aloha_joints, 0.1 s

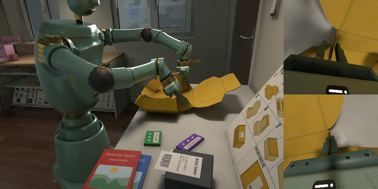R joints 87 27 -83 90 68 -87 92, 671 -119 54, 57 0 -82, 0 -100 0, 2. L joints 108 14 -112 58 127 -85 66, 662 127 51, 5 -1 -100, -1 -100 1, 28. Torso joints 199. Base. Camera 700 -969 440, -25 90 -37, 97 24 -6
[1.883, 0.245, -1.946, 1.005, 2.213, -1.481, 1.149, 0.26, 1.518, 0.475, -1.446, 1.566, 1.180, -1.518, 1.608, 0.02, 0.199, 0.000, 0.000, 0.000]

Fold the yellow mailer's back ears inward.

[1.885, 0.247, -1.948, 1.013, 2.213, -1.479, 1.154, 0.00, 1.509, 0.491, -1.459, 1.600, 1.120, -1.496, 1.631, 0.00, 0.199, 0.000, 0.000, 0.000]
